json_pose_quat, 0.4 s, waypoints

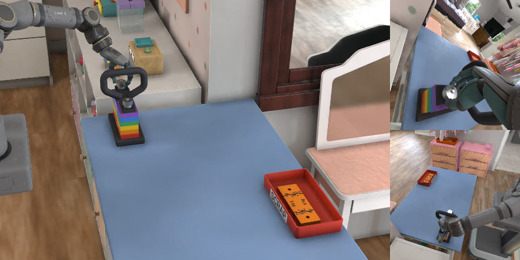R 477 332 148, 0 0 -100, 74 -68 0, 27, tips 8 19 104, 21 59 105, 5 59 105. Base. Camera 209 -1489 1081, 23 82 -52, 96 -26 2
{"arm": {"position": [0.477, 0.332, 0.148], "rotation": [0.002, 0.916, 0.401, 0.000], "gripper": 0.027, "thumb": [0.008, 0.019, 0.104], "index": [0.021, 0.059, 0.105], "middle": [0.005, 0.059, 0.105]}, "base": [0.000, 0.000, 0.000]}

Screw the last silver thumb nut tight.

{"arm": {"position": [0.476, 0.331, 0.148], "rotation": [0.000, 0.717, 0.697, -0.001], "gripper": 0.047, "thumb": [0.012, 0.009, 0.104], "index": [0.021, 0.068, 0.105], "middle": [0.005, 0.069, 0.105]}}
